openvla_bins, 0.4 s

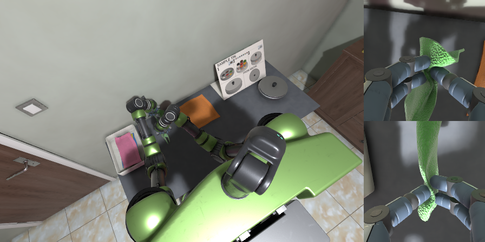R -119 71 1133, -4 36 93, 85 -47 22, 1, tips 0 -1 143, 12 15 146, -12 18 145. L -192 -57 1206, 4 30 95, 85 -51 13, 1, tips 0 16 144, 12 -1 145, -12 -4 146. Base. Camera 1980, -10 -45 -89

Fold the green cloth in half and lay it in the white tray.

121 124 113 131 125 130 0 128 128 128 128 128 128 128 128 128 120 125 113 132 128 125 0 128 128 128 128 128 128 128 128 128 128 128 128
